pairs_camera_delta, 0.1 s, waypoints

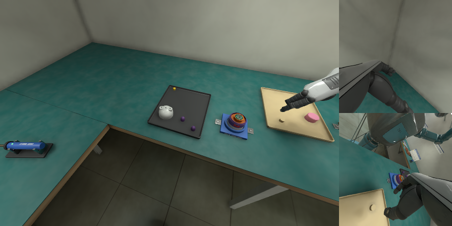R 402 -18 447, -10 44 89, -96 20 -21, 29, tips 15 16 125, 15 75 125, 6 44 75. L -112 -263 199, 52 -10 85, 76 51 -40, 96, tips 15 12 123, 21 -106 124, 4 -106 125. Base. Camera 406, 0 -66 -75

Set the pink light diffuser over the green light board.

R: position x=+30 y=-1 z=+3 rotation rx=+2.9 ry=+1.3 rz=+1.9 grip=-14 thumb thumb_x=+0 thumb_y=+7 thumb_z=-1 index index_x=+0 index_y=-6 index_z=-1 middle middle_x=+0 middle_y=+0 middle_z=-2 | L: position x=+0 y=+0 z=+0 | base forward=+0 left=+0 turn_left=+0.0
